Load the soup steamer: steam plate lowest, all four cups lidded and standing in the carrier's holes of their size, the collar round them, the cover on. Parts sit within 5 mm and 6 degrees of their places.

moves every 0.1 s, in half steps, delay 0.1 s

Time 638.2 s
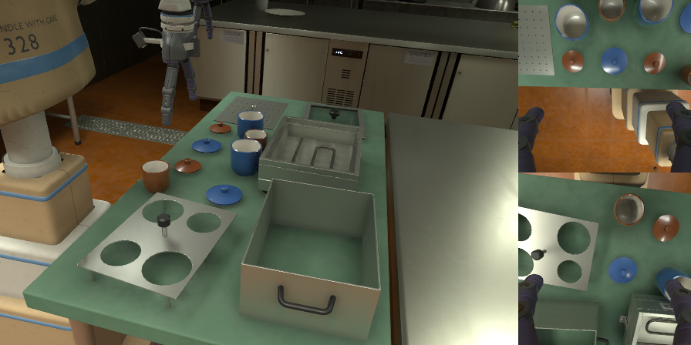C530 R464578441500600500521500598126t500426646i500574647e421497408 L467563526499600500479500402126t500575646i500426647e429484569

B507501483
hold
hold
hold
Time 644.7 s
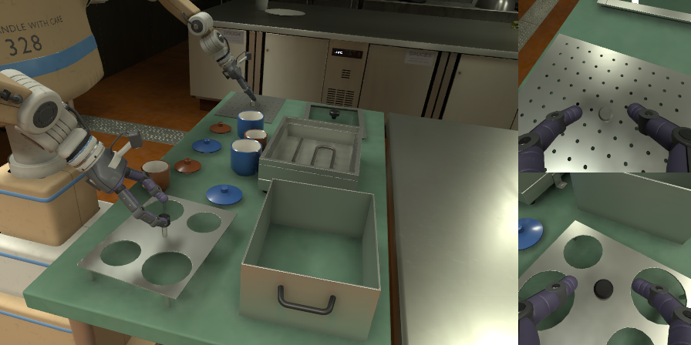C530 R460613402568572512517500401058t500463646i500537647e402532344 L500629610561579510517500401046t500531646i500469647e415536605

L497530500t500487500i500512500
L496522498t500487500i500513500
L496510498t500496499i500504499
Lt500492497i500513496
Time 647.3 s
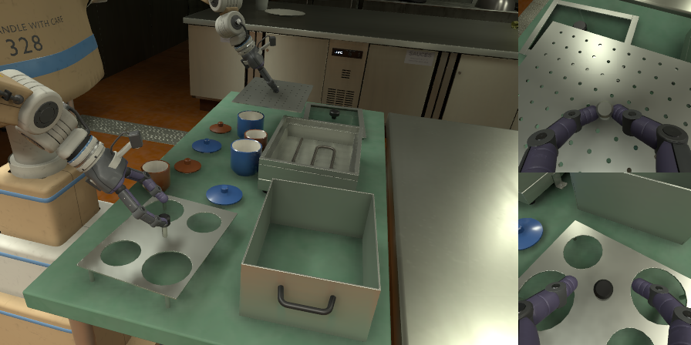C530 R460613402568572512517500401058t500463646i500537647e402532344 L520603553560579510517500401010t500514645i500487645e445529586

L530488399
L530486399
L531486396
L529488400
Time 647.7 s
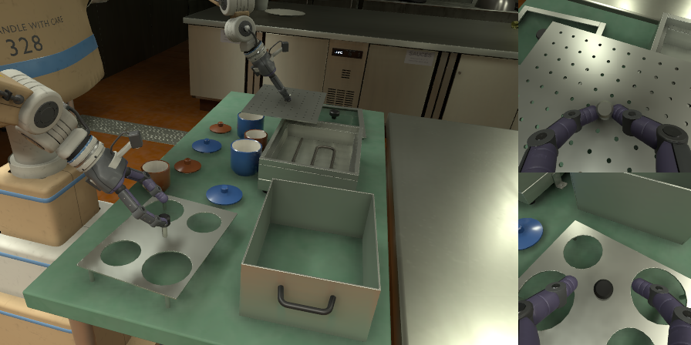C530 R460613402568572512517500401058t500463646i500537647e402532344 L526602533560579511517500401010t500514645i500487645e456528572

L531488396
L530488399
L530488399
L529492400
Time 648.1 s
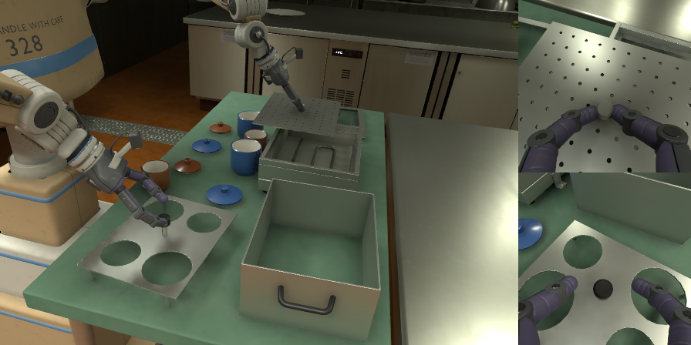C530 R460614402568572512517500401058t500463646i500537647e402532344 L534601511560579511517501401010t500514645i500487645e464528550

L529500400
L529508410
L519522434
L511528460
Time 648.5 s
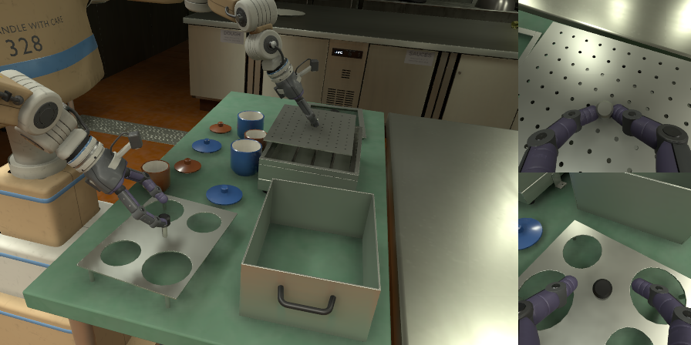C530 R460614402568572512517500401058t500463646i500537647e402532344 L541603490560579511517500401010t500514645i500487645e464531524

L504520485
L500502500
hold
hold
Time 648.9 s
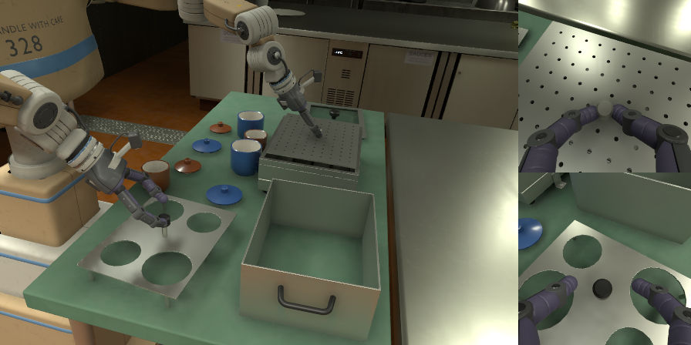C530 R460613402568572512517500401058t500463646i500537647e402532344 L542607486560579511517500401010t500514645i500487645e462535515

L496494505499500498500
hold
L495494504
R498496504
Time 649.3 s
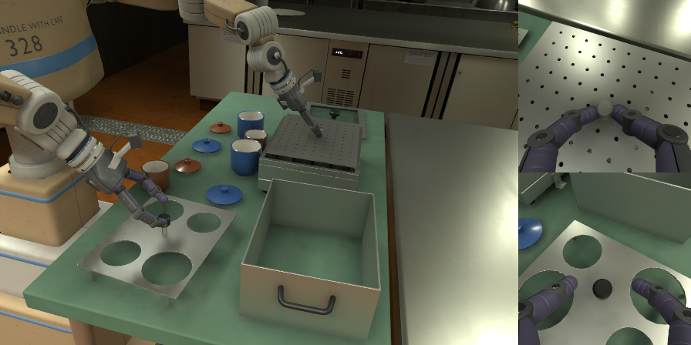C530 R460614402568572512517500401058t500463646i500537647e402532344 L542607486561579510517500401010t500514645i500487645e462535515

hold
hold
hold
L492502503
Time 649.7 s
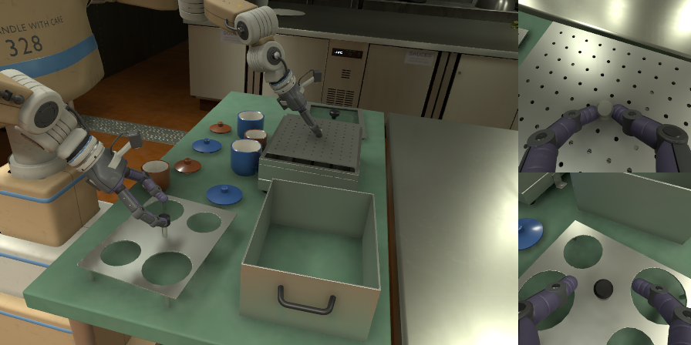C530 R460613402568572512517500401058t500463646i500537647e402532344 L542607486561579510517500401010t500514645i500487645e462535516

L491508504500500497500
L491512504501502494500
L494512505
L494516505
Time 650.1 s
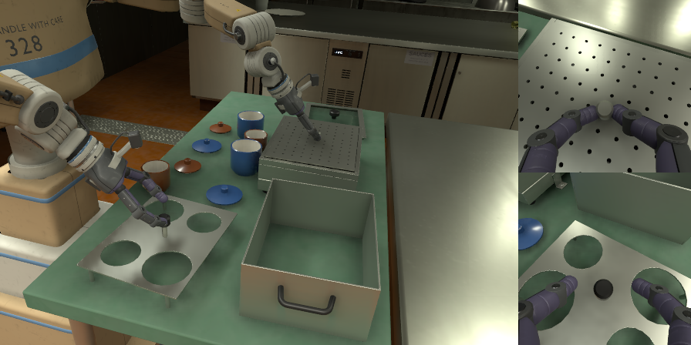C530 R460613402568572512517500401058t500463646i500537647e403532344 L541610486562577510516500401010t500514645i500487645e463537517

L494514502
L496506501
hold
hold
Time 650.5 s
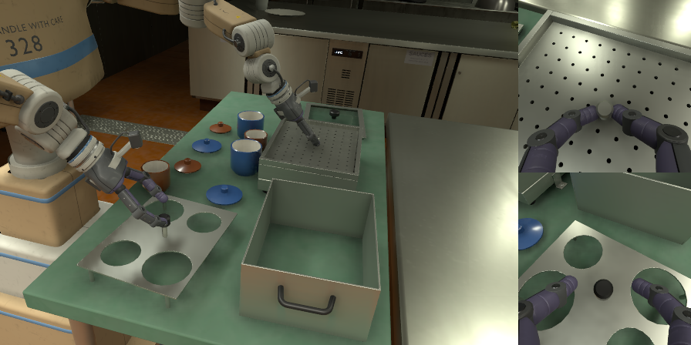C530 R460613402568572512517500401058t500463646i500537647e403532344 L541614486563577510516500401010t500514645i500487645e462539517

hold
hold
L495494504
L495494506
L495494506
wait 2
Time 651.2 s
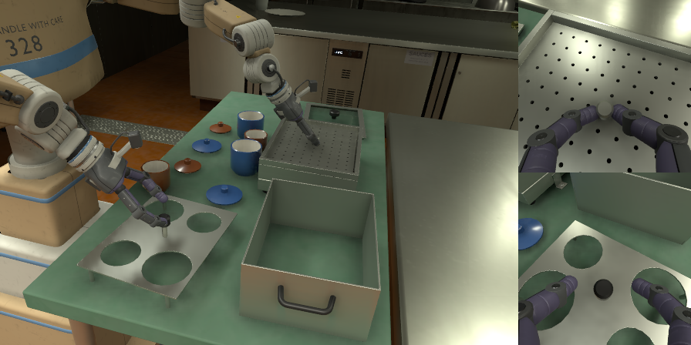C530 R460613402568572512517500401058t500463646i500537647e403532344 L541614487563577510516500401010t500514645i500487645e462539518

R498512501t500509500i500490500 L495496504t500484493i500522490
R497526502t500512500i500488500 L495494504t500497499i500504499
R497528502t500512500i500488500 L495492504t500502500i500498500
R498522501t500512500i500487500 L495488504t500503500i500497500
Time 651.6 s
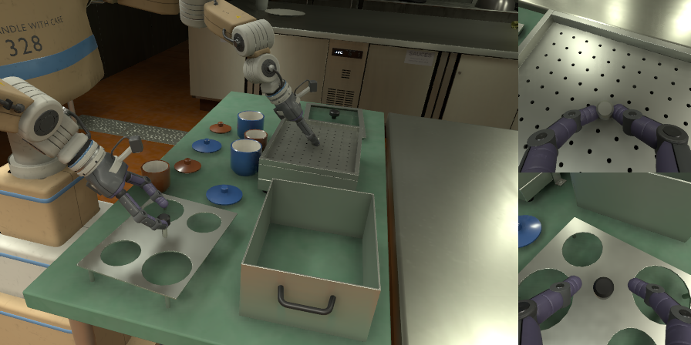C530 R460617403568572512517500401044t500470646i500530647e402535344 L541613487563577510516500401012t500515645i500487645e462539518

R498512501t500512500i500487500 L492472503t500507500i500492500
Rt500511500i500487500 L484458505t500522500i500478501
Rt500505498i500491497 L454454508500498503500t500531500i500468501
Rt500514493i500477488 L424460511499496506500t500536500i500462501
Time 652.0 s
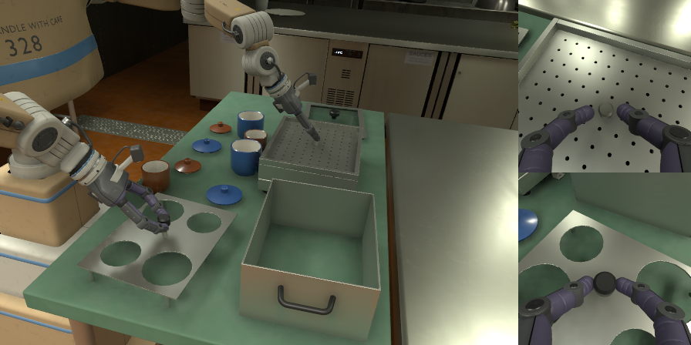C530 R460620402568572512517500401020t500482647i500518648e402538344 L540608487563577510516500401031t500525646i500478646e463535520

Rt500523487i500465478 L408470513499494508500t500534500i500464500
Rt500525487i500465479 L402480514499492508500t500520500i500475499e502474520
Rt500527486i500463478 L399486517500492510500t500510500e497456510
L396492516499492513500t500505499e496450501
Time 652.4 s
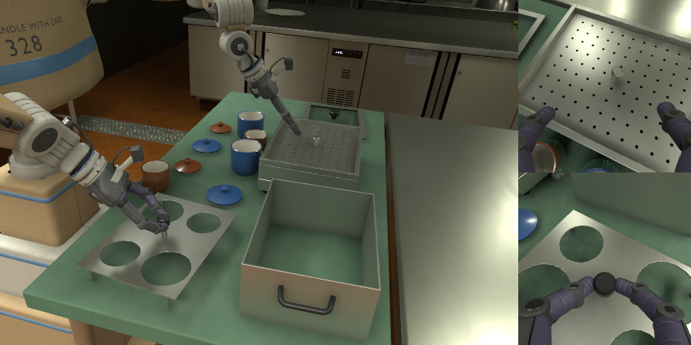C530 R460620402568572512517500401017t500483645i500516646e402538344 L522602489559580511519499402116t500568646i500435647e465529529

L399494517499490513500t500503500e493448493
R498494501 L400494516499490513500i500499500e489446485
R498484501 L396494516498490514500t500499500e485442479
R500470503 L397494515498490514500e482442479
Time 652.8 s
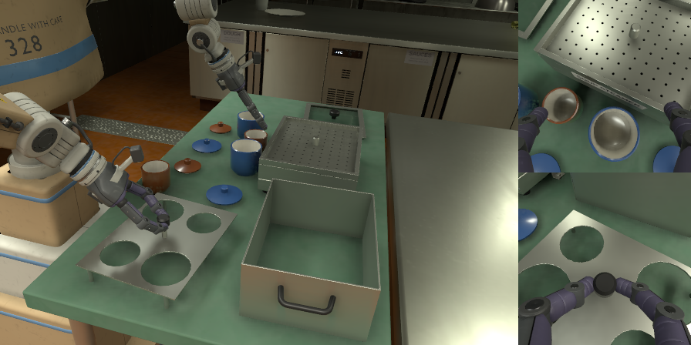C530 R460620402568572512517500401017t500483645i500516646e402538344 L500600492553584513525499403125t500572646i500430647e463517529

R502450506 L397498515499490513500e479444471
R504428509 L400506516498492511500e475448462
R516412518500498500500 L407518515498492511500e475462456
R530406528500496500500 L417530515500494510500e485492456
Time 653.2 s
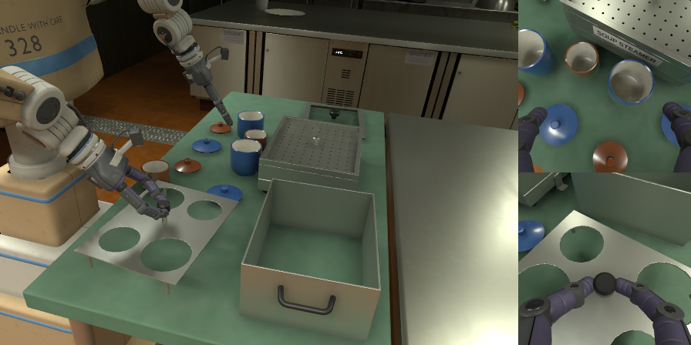C530 R460610403568572512517501401017t500483645i500516646e403530345 L478600495546588514530499405125t500571646i500430647e458504523

R545412539 L442538512499496506500e498518467
R555422549497498500500 L467538506
R564438557497496500500 L485524503
R570450563499494498500
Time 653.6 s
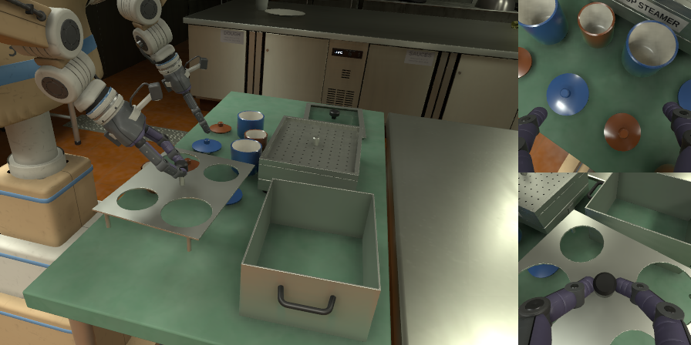C530 R470593411568572514519500402017t500483645i500516646e410513355 L466608497542590515534500406125t500571646i500430647e457505515

R571462564
R574468568502496499500e537494567
R574474568502496499500e535502569
R575476566500496497500e533506573
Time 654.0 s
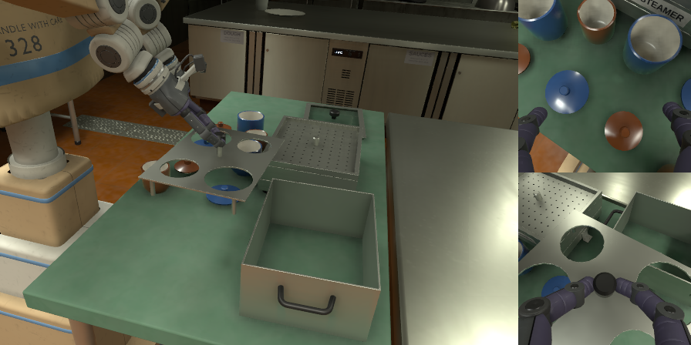C530 R486585425567572516523500403017t500483645i500516646e418509369 L465609497542590515534500406125t500571646i500430647e457506514

R573478563499496498500
R568482559499496498500
R551494547
R535504531
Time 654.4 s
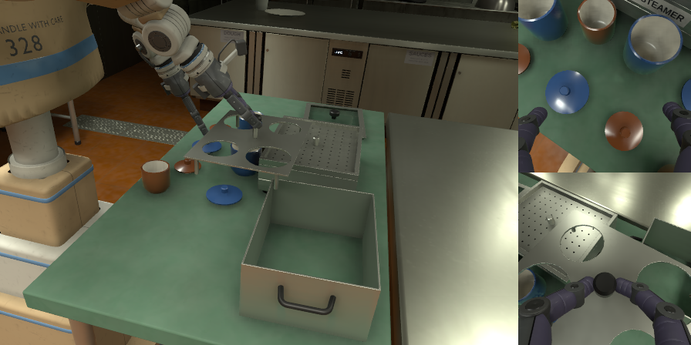C530 R503581439566573517525500403017t500483645i500516646e424511386 L465609498541590515534500406125t500571646i500430647e457506514

R518504514
hold
hold
R498496497502500499500
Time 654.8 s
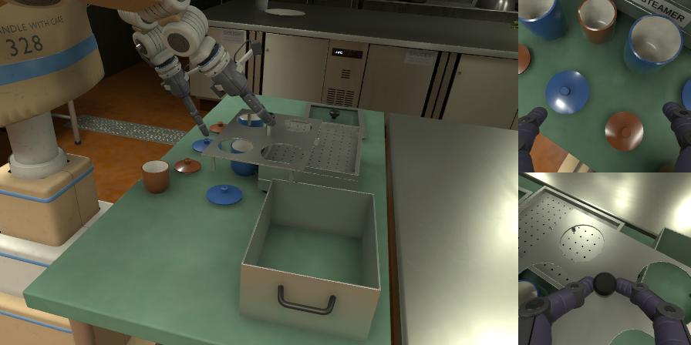C530 R508582443567572518526500403017t500483645i500516646e426513392 L465609498541590515534500406125t500571646i500430647e457506514

hold
hold
hold
hold
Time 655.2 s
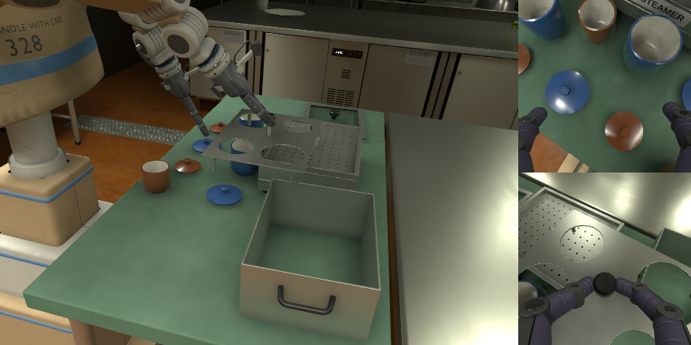C530 R508582443567572518526500403017t500483645i500516646e426514392 L465609498541590515534500406125t500571646i500430647e457506514

R494494499 L497498500
L499498498
R496494498
hold
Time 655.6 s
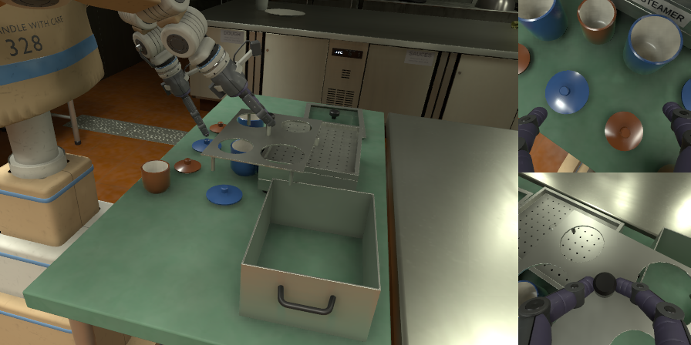C530 R508582443567572518526500403017t500483645i500516646e426513391 L465609498541590515533500406125t500571646i500430647e457506514

L497498500
hold
B501503500
B505512500
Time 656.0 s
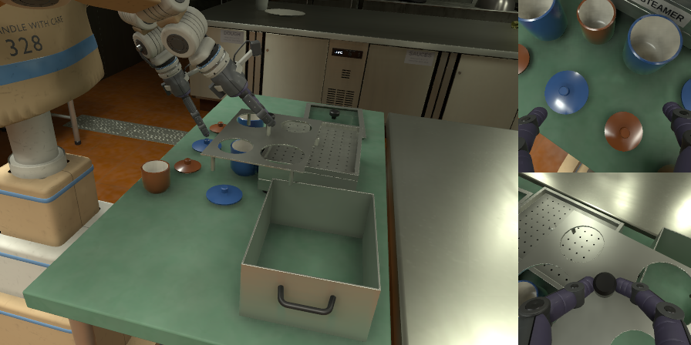C530 R508582443567572518526500403017t500483645i500516646e426513392 L466609497541590515534500406125t500571646i500430647e457507514

B510524500
B516536500
B520546501
B522553501
